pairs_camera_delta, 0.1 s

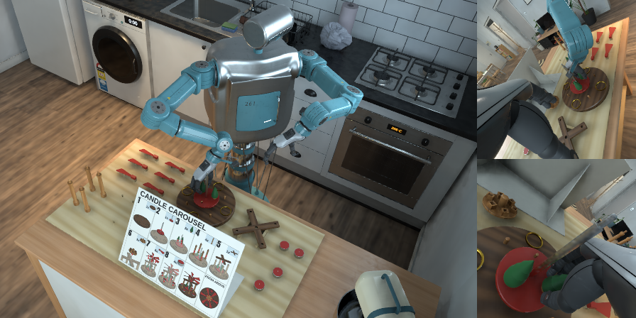R -146 119 1691, -7 70 71, -80 39 -46, 22, tips 14 27 125, 24 64 126, 7 65 125. L 156 -9 1563, -8 70 71, 93 -20 31, 96, tips 15 12 123, 21 -106 124, 4 -106 125. Base. Camera 2264, 8 -71 -70

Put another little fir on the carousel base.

R: position x=+0 y=+1 z=+0 grip=+2 thumb thumb_x=+0 thumb_y=-1 thumb_z=+0 index index_x=+0 index_y=+1 index_z=+0 middle middle_x=+0 middle_y=+1 middle_z=+0 | L: position x=+0 y=+0 z=+0 | base forward=+0 left=+0 turn_left=+0.0
